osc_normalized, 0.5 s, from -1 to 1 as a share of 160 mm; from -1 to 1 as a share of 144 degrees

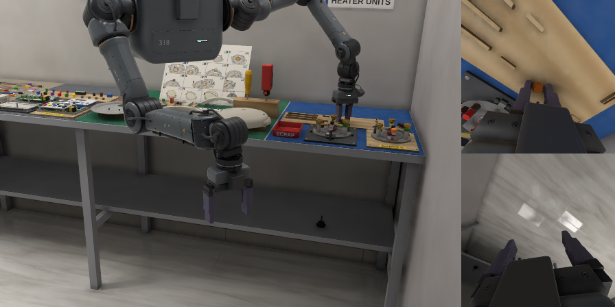R 587 -120 -3, 0 0 -100, 0 -100 0, 94. L 121 694 22, 0 0 -100, 27 96 0, 30. Base. Camera 1499 -656 531, -81 48 -34, 50 86 2

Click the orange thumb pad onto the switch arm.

[0.000, 0.000, 0.000, 0.000, 0.000, 0.000, -1.00, 0.001, -0.001, 0.076, 0.000, 0.000, 0.000, 0.79, 0.000, 0.000, 0.000]
